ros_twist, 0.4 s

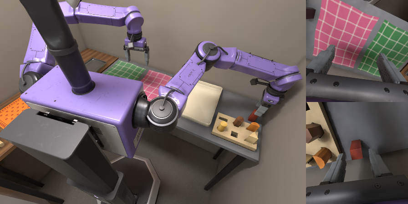R 390 -666 91, 0 0 -100, 97 -25 0, 52. L 424 -18 233, 0 0 -100, 0 100 0, 94. Base. Camera -206 -308 693, 62 21 -76, 30 -95 -2

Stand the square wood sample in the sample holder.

right_twist: {linear: {x: 0.001, y: -0.002, z: -0.062}, angular: {x: -0.01, y: -0.03, z: 0.00}}
right_gripper: {position: 0.052}
left_twist: {linear: {x: 0.000, y: 0.000, z: 0.000}, angular: {x: 0.00, y: 0.00, z: 0.00}}
left_gripper: {position: 0.094}
cmd_vel: {linear: {x: 0.000, y: 0.000}, angular: {z: 0.000}}
